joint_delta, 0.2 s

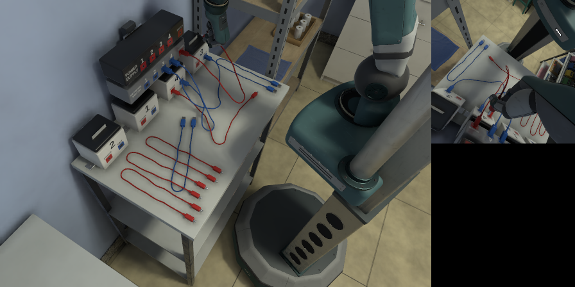R joints -24 17 111 48 -169, 513 181 255, 64 17 -75, -73 -17 -66, 0, tips 43 52 114, 20 46 121, 5 40 64. Torso joints 714. Base. Camera -109 656 841, 42 -38 -82, -61 -79 5

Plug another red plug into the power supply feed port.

R496551440505494500t483503503i501495497m500500500 B500500500
